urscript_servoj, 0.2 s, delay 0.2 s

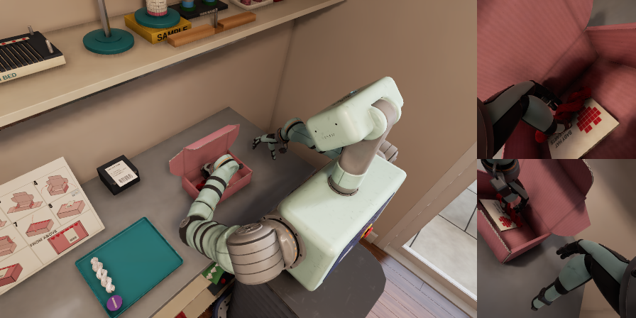R joints 9 43 -15 126 59 -94 54, 408 -250 132, 0 0 -100, 98 21 0, 81, tips 13 -11 103, 18 89 104, 3 90 105. L joints 46 9 -58 77 33 -89 95, 493 -32 35, 0 0 -100, -100 0 0, 29, tips 13 -17 104, 18 -59 105, 3 -60 105. Torso joints 323. Base. Camera -92 491 1017, 44 -52 -73, -68 -73 10
servoj([0.1626, 0.7470, -0.2548, 2.2063, 1.0323, -1.6449, 0.9442]) # right
rq_move(0) # right
set_thumb([0.013, -0.011, 0.103]) # right
set_index([0.018, 0.089, 0.104]) # right
set_middle([0.003, 0.090, 0.105]) # right
servoj([0.8052, 0.1556, -1.0115, 1.3405, 0.5760, -1.5614, 1.6521]) # left
rq_move(162) # left
set_thumb([0.013, -0.017, 0.104]) # left
set_index([0.018, -0.059, 0.105]) # left
set_middle([0.003, -0.060, 0.105]) # left
set_torso([0.323])
set_base([0.000, 0.000, 0.0000])

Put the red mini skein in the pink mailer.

set_thumb([0.012, -0.010, 0.103]) # right
set_middle([0.003, 0.089, 0.105]) # right
servoj([0.8046, 0.1567, -1.0111, 1.3420, 0.5766, -1.5621, 1.6518]) # left
rq_move(169) # left
set_base([0.000, 0.000, 0.0001])
